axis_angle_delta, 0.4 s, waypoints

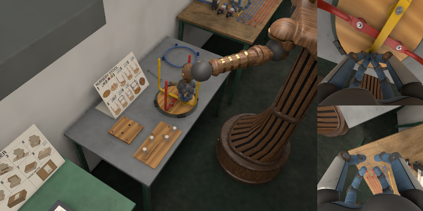R 540 -487 388, 0 0 -100, 43 -90 0, 40, tips 0 -30 179, 30 0 179, 0 30 179, -29 0 178. L 543 346 68, 0 1 -100, 96 -29 -1, 7, tips 0 13 179, 13 0 179, 1 -14 179, -13 2 179. Base. Camera -42 1617 1579, 35 -55 -75, -84 -54 1

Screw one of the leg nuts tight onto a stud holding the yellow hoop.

right position: 0.0 0.0 0.1; gripper: 4.0; index: 0.0 0.0 0.0; middle: 0.0 0.0 0.0; ring: 0.0 0.0 0.0
left position: -0.1 0.0 0.3; rotation: 0.00 0.00 1.00 25.5; gripper: 0.3; thumb: 0.0 0.0 0.0; index: 0.0 0.0 0.0; middle: -0.1 0.2 -0.1; ring: -0.1 -0.1 0.1
base: 0.0 0.0 0.0
